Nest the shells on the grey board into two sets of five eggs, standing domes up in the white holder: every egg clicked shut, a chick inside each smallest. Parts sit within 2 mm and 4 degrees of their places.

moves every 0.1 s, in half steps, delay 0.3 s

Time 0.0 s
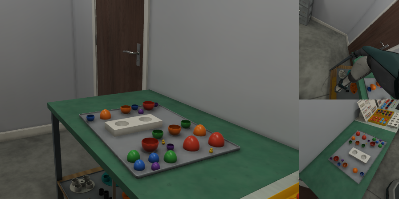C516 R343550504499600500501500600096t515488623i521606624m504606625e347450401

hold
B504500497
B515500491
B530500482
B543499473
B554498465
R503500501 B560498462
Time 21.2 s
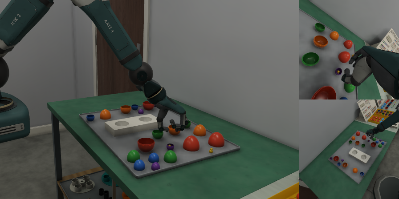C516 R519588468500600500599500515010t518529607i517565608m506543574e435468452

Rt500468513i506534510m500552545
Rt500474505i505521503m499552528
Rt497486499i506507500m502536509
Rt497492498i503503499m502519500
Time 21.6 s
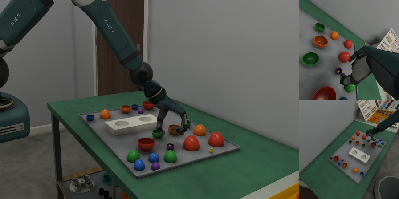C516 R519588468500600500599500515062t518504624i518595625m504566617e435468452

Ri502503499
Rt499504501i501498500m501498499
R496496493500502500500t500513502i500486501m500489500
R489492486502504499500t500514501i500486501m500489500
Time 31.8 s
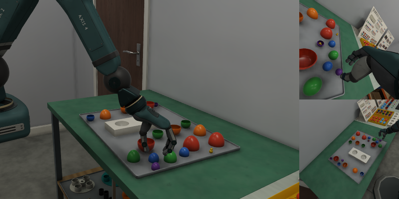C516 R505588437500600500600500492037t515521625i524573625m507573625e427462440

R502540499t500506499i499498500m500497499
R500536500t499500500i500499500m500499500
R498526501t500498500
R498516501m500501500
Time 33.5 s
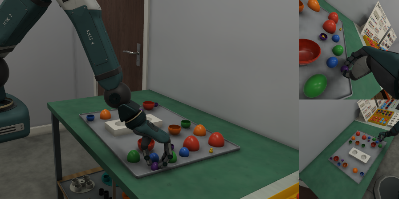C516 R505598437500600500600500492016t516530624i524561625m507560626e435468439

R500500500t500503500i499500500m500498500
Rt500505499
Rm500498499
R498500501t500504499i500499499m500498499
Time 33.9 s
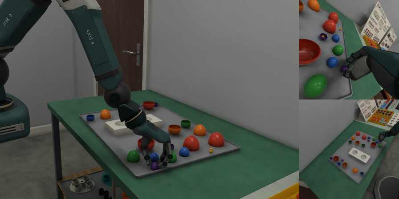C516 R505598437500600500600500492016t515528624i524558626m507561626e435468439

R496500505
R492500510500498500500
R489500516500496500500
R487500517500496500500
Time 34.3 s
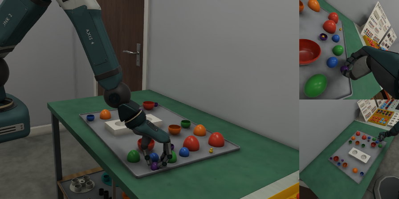C516 R505598437500600500600500492014t515531624i524559625m506560625e435468439

R490500514
R492500510500498500500
hold
hold
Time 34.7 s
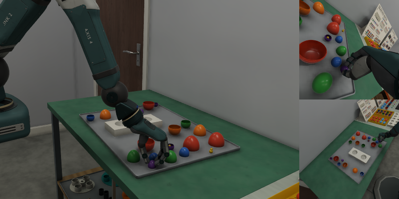C516 R502598440500600500600500494013t515531624i524559625m506560625e434467440

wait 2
Rt500502500i500499500
Rt500501500i500499500m500499500
Rt500499500i500501500m500501500
Rt500497500i500504500m500504500
Rt500495500i500506500m500506500
Rt500493500i500509500m500509500
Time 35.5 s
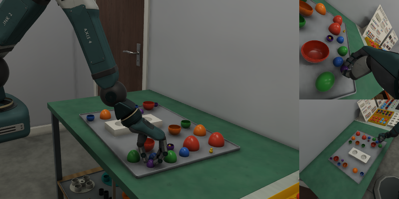C516 R502598441500600500600500495014t515530624i524559625m506559625e434467441

Rt500496500m500507500
Ri500505500
hold
hold
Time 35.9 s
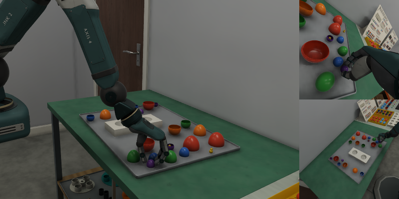C516 R502598441500600500600500495027t515525624i524566625m506567625e434467441

R500502500
R498506501
R497508502
R497508502
R498506501
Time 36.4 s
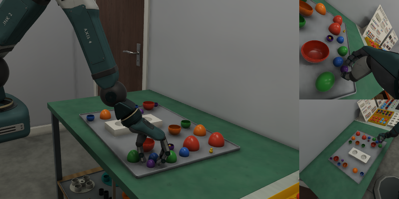C516 R502599441500600500600500495031t515524624i524570625m507570625e434467441

hold
hold
hold
Rt500506500i500496500m500495500
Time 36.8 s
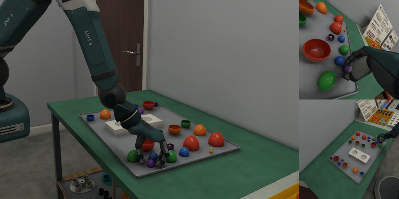C516 R501600441500600500600500495031t515524624i524570625m507570625e435468441

hold
Rt500506500m500495500
Rt500505500i500496500m500495500
Rt500499500m500497500
Rt500499500i500496501m500500499
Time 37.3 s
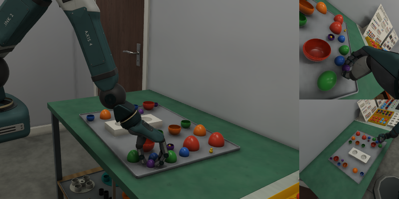C516 R501600441500600500600500495021t515529625i524566625m506565626e435468441

Ri500496500
Ri500495500
Rt500505499i499499499m500498500
Rt500507498i499499499
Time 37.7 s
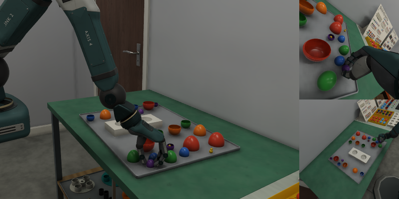C516 R501600441500600500600500495021t515528625i524562626m507564625e435468441

R500498500m500497499
R500490500t501505499m500498499
R500476500i500497499m500497499
R502460503500498500500
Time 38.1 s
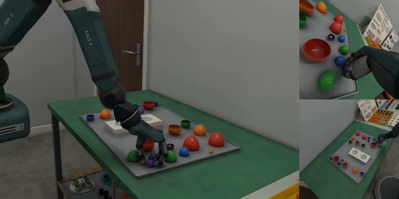C516 R501600441500600500600500495019t515530624i524563625m507564625e435468441

R512452519500496500500
R526456542500490500500t500505499
R538468561500486500500
R547482575500482500500
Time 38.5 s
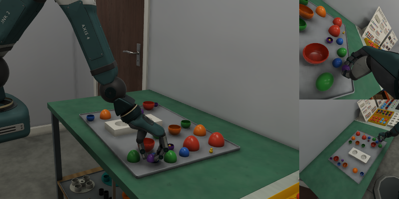C516 R503592444500600500600500497018t515529624i524562625m507563625e430464442

R547496579500482500500
R548504581500484500500
R542512571500486500500t500506498
R533520557502490499500t501507498m500497499
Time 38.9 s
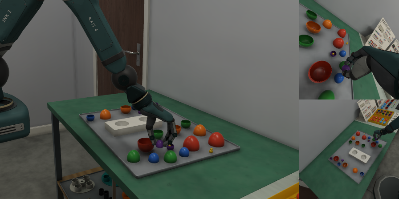C516 R511589456500600500600500508018t515529624i524562625m507563625e431465447

R522522538502494499500i499497499
R511520521t500504499
R503514508
R499506503
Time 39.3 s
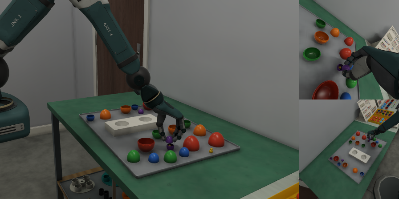C516 R518592468500600500599500515018t515530624i524562625m507563625e437470452

Ri500498500
hold
hold
R501508502
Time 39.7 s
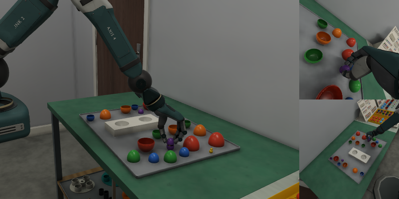C516 R518594469500600500599500516018t515529624i524562625m507563625e438471452

R504514502
R503514501
hold
R498502501
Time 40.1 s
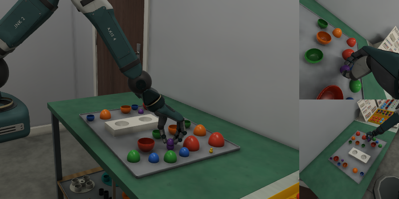C516 R518596469500600500599500516018t515529624i524562625m507563625e439472453

R500502500
hold
Rt501506499
R500502500t501508499i499496499m499496499
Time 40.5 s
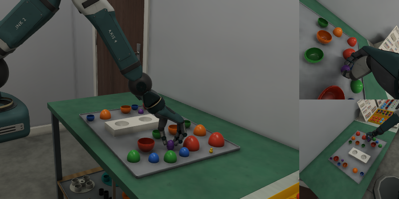C516 R519596469500600500599500516019t515529624i524562625m507563625e440472453

R500506500t502515497i499493498m499493498
R500512500t502521494i498490497m499490496
R500516500t502524491i498489496m500489495
R500518500t503526490i498488496m500488495
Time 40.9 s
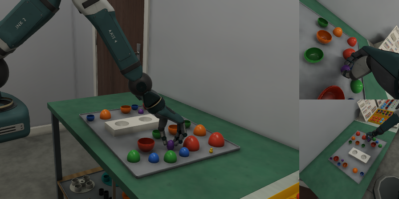C516 R519596469500600500599500516018t515529625i524562625m506562625e440472453

R500522500
R498524501
Rm499489495
hold
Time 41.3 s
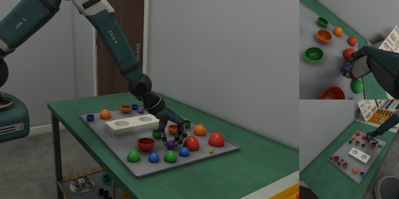C516 R519597469501600500599499516017t515530624i524561625m506562625e441473453

hold
hold
R497506499
R497494499
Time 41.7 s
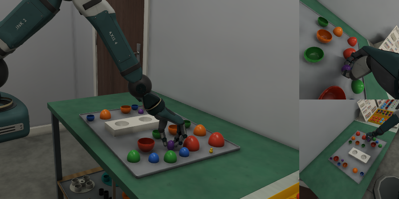C516 R519597469501600500599499516017t515530624i524561625m505562624e441473453

R498484501
R497472502500498500500
R484460512500496500500t501517495i498491497m500491497
R466456526500492500500
R443460545500488500500
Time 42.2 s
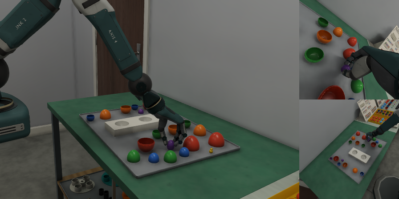C516 R518595469500600500599500516016t515531624i524562625m505563625e438471453

R427470560500484500500
R416482569501482502500t502520493i498490496m500490495
R412492571501480502500t503523492i498489496m500489495
R412496571500478500500t503525490i498488495m500488494
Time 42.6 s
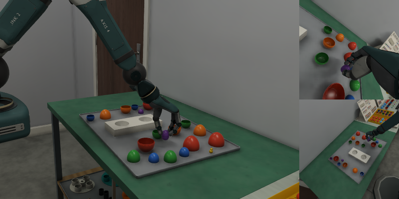C516 R510587476501600500598499522016t515531624i524562625m505562625e428464454

R412500574501476502500t503525491
R410500575501476502500
R410502575501476502500i497488496m500487494
R410500575501474502500
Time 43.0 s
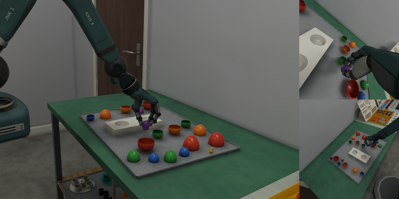C516 R492585489501600500593499536016t515531624i524561625m506562625e419459458

R410502575501472502500
R409500578501472502500
R408500576501470502500
R408500576501470502500
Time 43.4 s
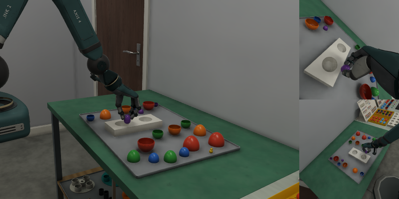C516 R474585503500600500585500552016t515531624i524561625m506562625e411457462

R408502576501470502500
R410504575501470502500
R412504571501470502500
R425508561501476502500
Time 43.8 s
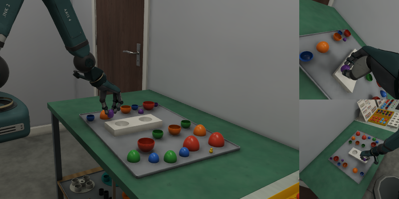C516 R456585517500600500572500569016t515531624i524561625m506562625e405456465

R439512550501480502500
R460516534501488502500
R477516519501494502500
R486510508t503521492i498489496m500488494
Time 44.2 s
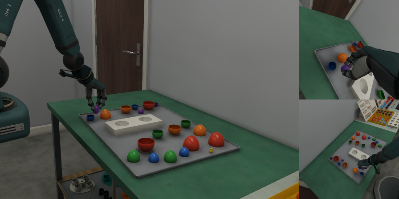C516 R440586529500600499558500581016t515531624i524561625m506562625e401456470

R493504504502498499500t502517494i499492497m500490495
Rt502517495
hold
R500502500i498492498
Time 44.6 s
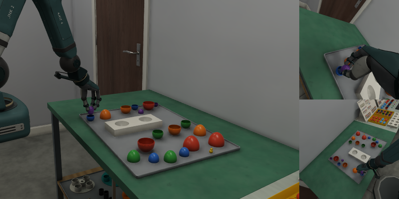C516 R436589533500600500554500584016t515531624i524561625m506562625e402457473

R500508500
R502516499
R503524501
R502528499
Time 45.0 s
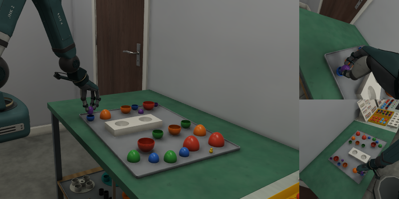C516 R436589533500600500554500584017t515530624i524561625m506562625e402458474

R500522500
R500512500
hold
hold
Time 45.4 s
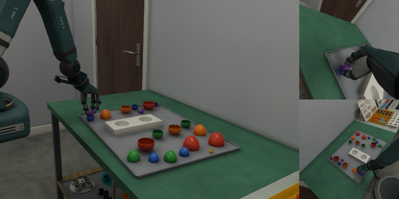C516 R436594533500600500554500584017t515530624i524561625m506562625e405460478

hold
Rt501509498i499496499m500495498
Rt500499500i500499500m500499500
Rt500498500i500502500m500502500
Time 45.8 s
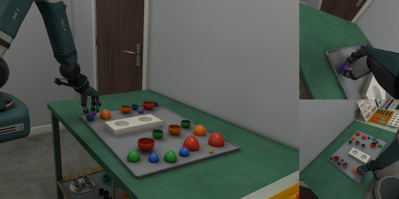C516 R436595533500600500554500584017t515530624i524561625m506562625e405461479

Rt500496500i500504500m500505500
Rt500495500i500508500m500508500
hold
Rt500498500m500503500
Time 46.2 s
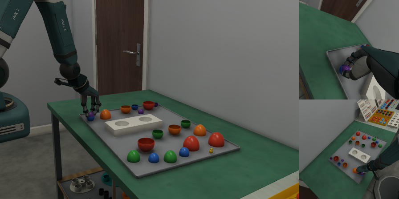C516 R436595533500600500554500584022t515527625i524564625m506564625e405461479

hold
R500494500
R502480499
R511468491500504500500
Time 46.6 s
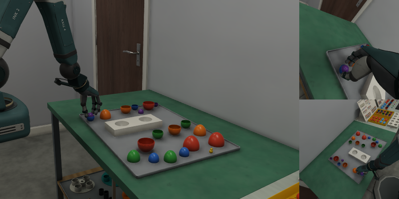C516 R436595533500600500554500584032t515523625i524570626m506570625e405461479

R525458480500510500500
R548460463500516500500
R569468445500524500500
R584480434498530501500
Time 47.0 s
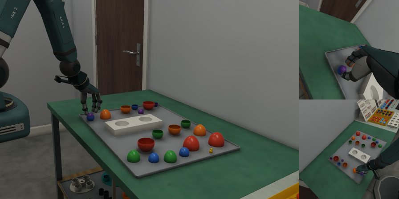C516 R437590531500600500556500583032t515523625i524570626m506570625e403458473

R590490429498532501500
R594496427499530498500
R594500425499530498500
R593502423499530498500
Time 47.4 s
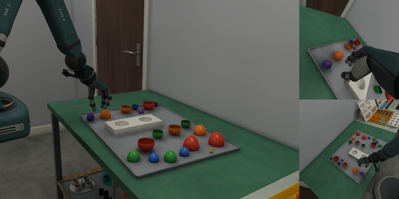C516 R453584519499600500572500570032t515523625i524570626m506570625e404455465

R595502422499530498500
R593500423499528498500
R593500423499526498500
R593500423499526498500
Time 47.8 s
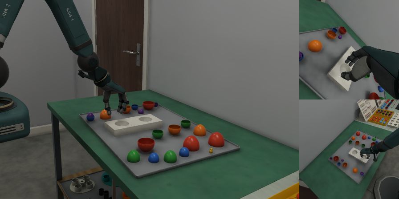C516 R470584507500600500583500555032t515523625i524570626m506570625e411457462

R593500423500524500500
R593502423498524501500
R593502423499522498500
R593500423499522498500
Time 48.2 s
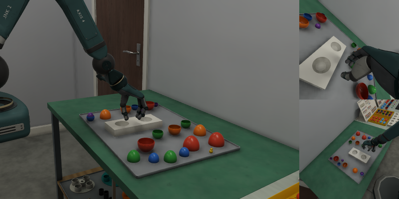C516 R488584493500600501592500539032t515523625i524570626m506570625e419459458

R591500422499520498500
R589502423499518498500
R587504427499518498500
R579506434499514498500
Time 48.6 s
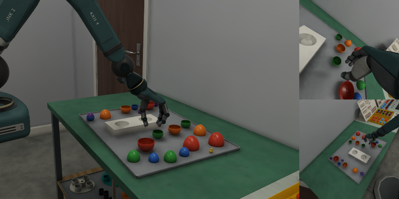C516 R510584477499600500598500522032t515523625i524570626m506570625e428463454

R565512445499512498500
R546516460499508498500
R526516474
R511512488500502500500
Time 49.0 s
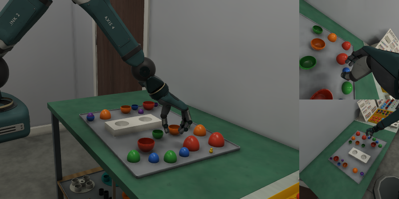C516 R524585466500600500599500513032t515523625i524570626m506570625e437469450

hold
R501502497
hold
hold
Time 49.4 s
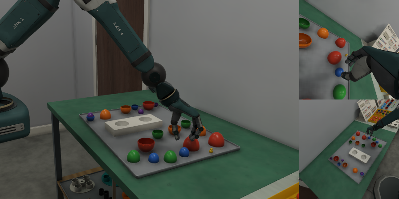C516 R529588461499600500600501509032t515523625i524570626m506570625e440472449

R500510500t500496500i500504500m500504500
R500520500
R502534499
R502542499
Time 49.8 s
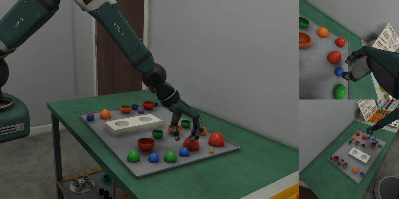C516 R529588461500600500600500509032t515523625i524570626m506570625e440472449

R502542499
R500534500
R500522500
R500512500
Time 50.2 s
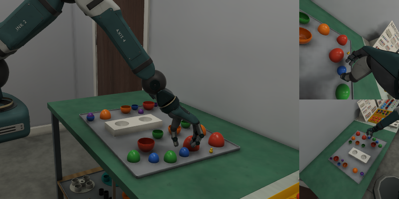C516 R529595461499600500600501509039t515520625i524574626m506574625e444477449

hold
hold
hold
Rt500507500i500494500m500495500
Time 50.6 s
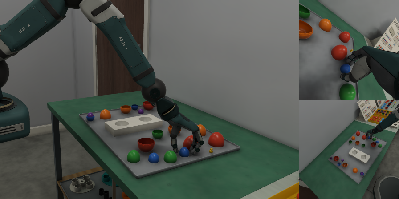C516 R530600461500600500600500509039t515520625i524574626m506574625e446478449

hold
Rt500507500i500494500
Rt500506500i500494500m500495500
Rt500501500i500496500
Rt500502499i499498499m501500500
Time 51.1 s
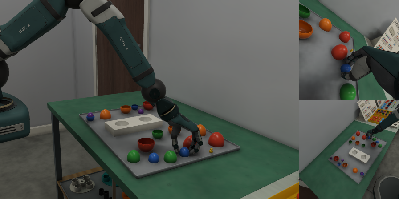C516 R529600461500600500600500509028t515526625i524568626m506569625e446478449

Rt501507498i499497499m500499499
Rt501510498i499497499
R500496500t501508498m500498499
R500486500i499495499m500497499
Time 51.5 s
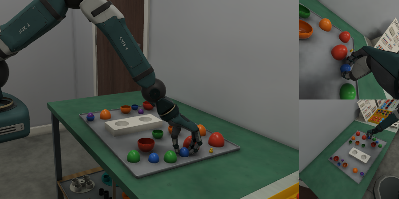C516 R529600461500600500600500509027t515526625i524567626m507569625e446478449

R493472504
R484456512500498500500
R468448527500494500500
R443452545500490500500
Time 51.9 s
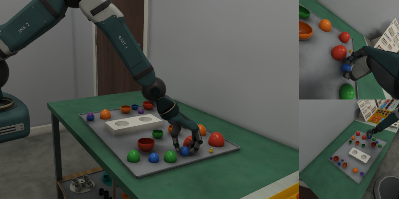C516 R529597461500600500600500509025t515528624i524567626m506568625e444477449

R424464559500486500500
R413474568500482500500
R409484573500480500500
R408492576501480502500
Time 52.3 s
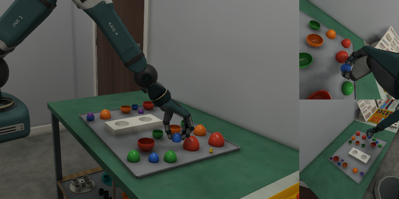C516 R518587469500600500599500516025t515527624i524567626m506568625e434468452

R408498576501480502500
R407500577501478502500
R407500577501476502500
R406500580501474502500
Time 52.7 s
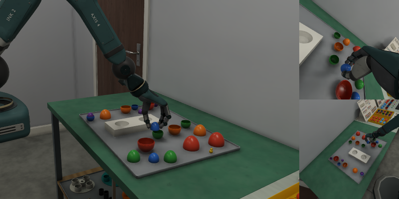C516 R500585483501600500596499530025t515527624i524567626m506568625e423461456

R406500580501474502500
R406500580501472502500
R405502578501470502500
R404502581501470502500
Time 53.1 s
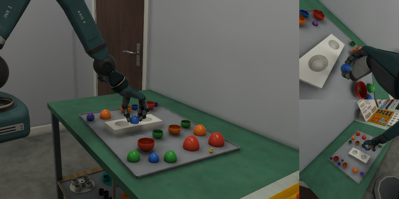C516 R481585498501600500589500546025t515528624i524567626m506568625e415458460

R404500581501470502500
R403500579501468502500
R403502579501468502500
R405504578501468502500
